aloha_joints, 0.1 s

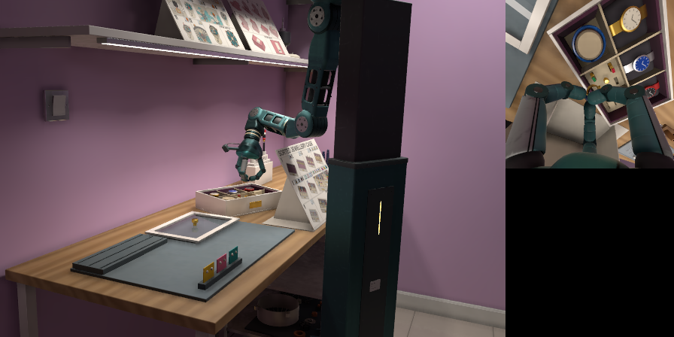R joints -5 3 95 37 -111 67, 378 93 126, 10 3 -99, 59 -81 4, 8, tips 0 -15 137, 5 3 132, -14 8 136. Torso joints 840. Base. Camera -1090 1134 489, 80 -58 -17, -58 -81 2
[-0.091, 0.056, 1.656, 0.652, -1.940, 1.163, 0.05, 0.000, -0.015, 0.137, 0.005, 0.003, 0.132, -0.014, 0.008, 0.136, 0.840, 0.000, 0.000, 0.000]

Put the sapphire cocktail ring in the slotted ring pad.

[0.003, 0.186, 1.459, 0.615, -1.942, 1.083, 0.00, 0.000, -0.009, 0.133, 0.005, 0.002, 0.131, -0.006, 0.003, 0.131, 0.840, 0.000, 0.000, 0.000]
